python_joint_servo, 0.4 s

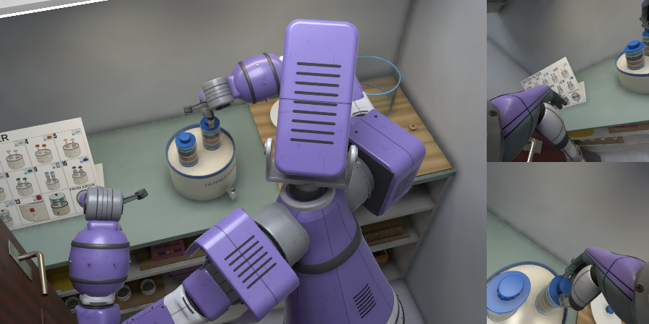R joints 108 38 -100 103 52 -85 98, 547 -150 232, 0 0 -100, 88 -47 0, 25, tips 14 26 124, 24 66 125, 6 66 125, -10 43 55. L joints 41 55 -8 131 52 -96 33, 426 266 280, 0 1 -100, -100 10 0, 96, tips 15 13 123, 21 -106 124, 4 -106 125, -13 -107 122. Torso joints 497. Base. Camera -299 445 1307, 48 -40 -78, -67 -74 -3
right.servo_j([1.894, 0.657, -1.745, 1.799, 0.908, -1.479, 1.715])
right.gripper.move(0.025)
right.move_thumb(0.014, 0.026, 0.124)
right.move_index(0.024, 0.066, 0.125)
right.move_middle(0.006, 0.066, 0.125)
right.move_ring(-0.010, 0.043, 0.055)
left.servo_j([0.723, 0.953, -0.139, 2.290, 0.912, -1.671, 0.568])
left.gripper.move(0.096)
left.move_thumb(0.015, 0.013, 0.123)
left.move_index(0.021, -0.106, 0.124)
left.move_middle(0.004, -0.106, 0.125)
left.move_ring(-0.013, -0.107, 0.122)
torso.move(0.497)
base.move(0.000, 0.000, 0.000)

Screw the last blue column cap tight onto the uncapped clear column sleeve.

right.servo_j([1.893, 0.652, -1.741, 1.793, 0.913, -1.483, 1.714])
right.gripper.move(0.028)
right.move_thumb(0.015, 0.024, 0.125)
right.move_index(0.023, 0.067, 0.125)
right.move_middle(0.006, 0.067, 0.125)
left.servo_j([0.721, 0.953, -0.139, 2.289, 0.912, -1.669, 0.567])
